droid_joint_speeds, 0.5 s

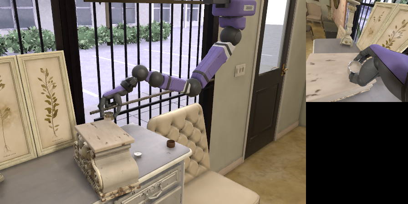R joints 7 43 74 25 -66 18, 737 -132 260, 37 21 -90, 69 -71 12, 39, tips 15 17 122, 24 71 123, 6 71 123, -8 28 65, -17 31 57. Torso joints 538. Base. Camera 1373 820 703, -65 -68 -32, -72 69 0

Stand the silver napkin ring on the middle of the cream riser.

[-0.04, 0.24, -0.62, -0.17, 0.32, 0.24, 0.74, 0.000, 0.000, 0.000, 0.000, 0.000, 0.000, 0.000, 0.000, 0.000, 0.000, 0.000, 0.000, 0.000, 0.000, 0.000, 0.000, 0.000, 0.000, 0.000]
